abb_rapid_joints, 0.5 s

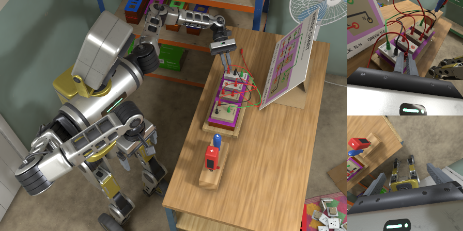R joints 135 31 -95 105 -48 98 -106, 330 -91 404, 0 0 -100, 0 -100 0, 110. L joints 104 130 -122 78 -31 75 -108, 185 563 105, 70 -52 -49, -60 -80 -1, 9. Torso joints 471. Base. Camera 878 -437 1505, -42 39 -82, 75 66 -7
T_ROB_R: MoveAbsJ [134.8,31.3,-95.3,104.5,-48.5,97.9,-105.6], vmax, fine, tool0;
T_ROB_R: g_MoveTo 110.0;
T_ROB_L: MoveAbsJ [104.2,130.3,-122.4,78.3,-30.9,74.9,-108.4], vmax, fine, tool0;
T_ROB_L: g_MoveTo 9.1;
Set_torso [470.5];
Set_base [0.0,0.0,0.0];

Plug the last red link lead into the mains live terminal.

T_ROB_R: MoveAbsJ [134.8,31.0,-95.3,104.3,-48.4,98.0,-105.6], vmax, fine, tool0;
T_ROB_L: MoveAbsJ [106.2,129.4,-125.6,76.3,-31.1,74.6,-109.9], vmax, fine, tool0;
T_ROB_L: g_MoveTo 0.0;
